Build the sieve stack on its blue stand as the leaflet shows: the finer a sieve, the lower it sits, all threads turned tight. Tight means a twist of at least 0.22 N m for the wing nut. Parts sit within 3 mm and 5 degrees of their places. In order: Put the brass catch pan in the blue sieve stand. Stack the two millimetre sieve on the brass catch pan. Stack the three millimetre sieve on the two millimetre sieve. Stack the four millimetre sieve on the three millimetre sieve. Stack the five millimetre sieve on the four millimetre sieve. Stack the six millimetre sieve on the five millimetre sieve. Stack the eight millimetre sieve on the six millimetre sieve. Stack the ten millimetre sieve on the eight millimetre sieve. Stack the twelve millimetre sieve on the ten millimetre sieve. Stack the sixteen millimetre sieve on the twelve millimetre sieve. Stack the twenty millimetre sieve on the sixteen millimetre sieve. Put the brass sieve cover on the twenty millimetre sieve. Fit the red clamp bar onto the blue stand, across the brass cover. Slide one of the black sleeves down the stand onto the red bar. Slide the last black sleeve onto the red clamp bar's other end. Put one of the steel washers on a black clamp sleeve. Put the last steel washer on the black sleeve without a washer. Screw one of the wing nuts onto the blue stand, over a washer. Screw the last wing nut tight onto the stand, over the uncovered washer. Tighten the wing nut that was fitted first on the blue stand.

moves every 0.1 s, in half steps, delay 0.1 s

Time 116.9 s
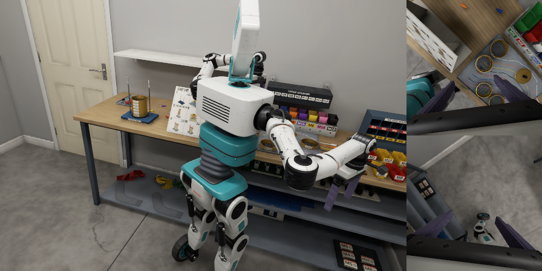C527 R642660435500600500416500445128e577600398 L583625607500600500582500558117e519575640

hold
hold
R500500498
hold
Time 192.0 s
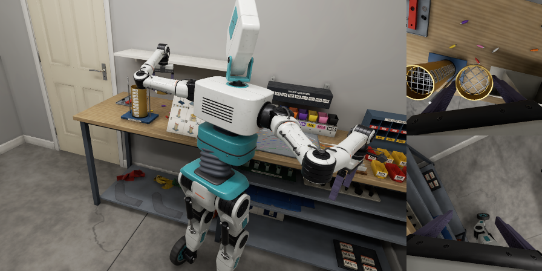C527 R653660454500600500426500433128e596600406 L439628651499600500599501514105e421592585

L468446416498466498500e484450417
L452454426498464498500e493442414
L437466436498464498500e501436409
L418478451500466500500e512432421
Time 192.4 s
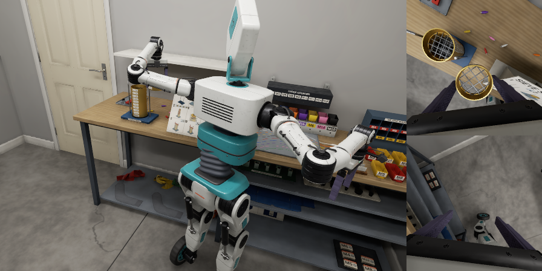C527 R653660454500600500426500433128e596599406 L431619636500600500593500537105e419584571

L403488469500466500500e514446447
L395502488500468502500e509472481
L393512502500470502500e501496508
L400516518500468502500
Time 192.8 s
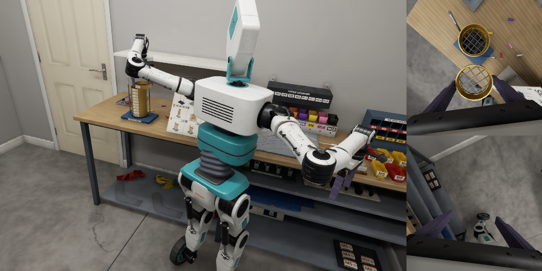C527 R653660454500600500426500433128e595599406 L410617631500600500581500559105e421573560

L417516526500470502500
L453512519500482502500
L485504508
hold
